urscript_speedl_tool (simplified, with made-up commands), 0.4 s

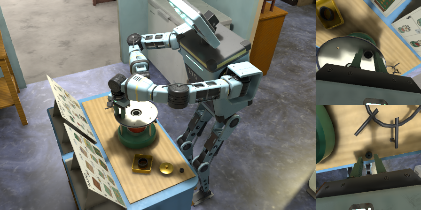R -65 1190 1421, 0 100 -1, -45 0 89, 33. L -176 1042 1161, 0 100 0, -80 0 60, 33. Base. Camera 1247, 1 64 77, 100 -2 0

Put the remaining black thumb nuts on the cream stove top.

right: speedl(in_tool([0.000, 0.000, 0.000, 0.00, 0.00, 0.00]), a=5)
right: rq_move(180)
left: speedl(in_tool([0.001, 0.000, -0.014, 0.00, 0.00, 0.00]), a=5)
left: rq_move(178)
set_base([0.000, 0.000, 0.000])
